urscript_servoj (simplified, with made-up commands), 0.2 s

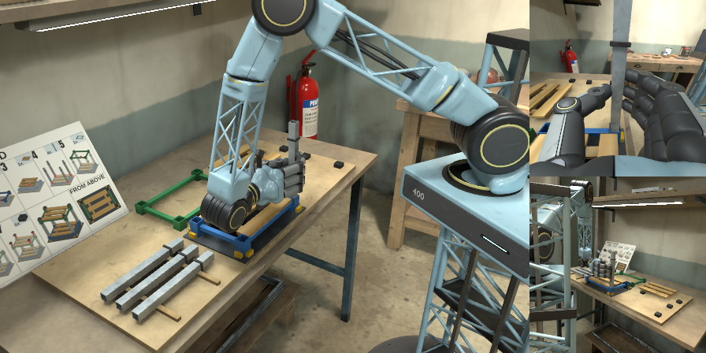R joints 28 54 4 115 -56 99 -98, 328 -376 171, -87 -49 -1, -49 87 0, 14, tips 0 -20 175, 30 17 178, 0 17 177, -30 17 178. Torso joints 565. Base. Camera 831 584 718, -36 -81 -47, -91 41 -2
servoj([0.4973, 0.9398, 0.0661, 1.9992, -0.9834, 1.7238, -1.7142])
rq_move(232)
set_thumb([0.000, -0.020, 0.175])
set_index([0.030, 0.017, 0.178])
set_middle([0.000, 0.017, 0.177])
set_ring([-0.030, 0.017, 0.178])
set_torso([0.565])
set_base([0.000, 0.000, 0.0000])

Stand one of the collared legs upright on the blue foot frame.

servoj([0.4965, 0.9499, 0.0649, 1.9947, -0.9831, 1.7198, -1.7093])
rq_move(255)
set_thumb([0.000, 0.002, 0.165])
set_index([0.030, 0.003, 0.172])
set_middle([0.000, 0.003, 0.172])
set_ring([-0.030, 0.002, 0.172])
set_base([0.000, 0.000, -0.0002])
